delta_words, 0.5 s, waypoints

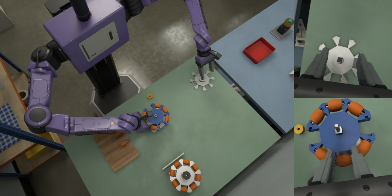R -32 1031 275, 41 87 28, 56 0 -83, 35. L 307 1028 558, 26 87 -43, -85 0 -53, 57. Base. Camera 1133, -3 93 37, 100 3 0

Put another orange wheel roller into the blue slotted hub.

R left 5 up 21 near 1 cw 3 L right 0 B500500500
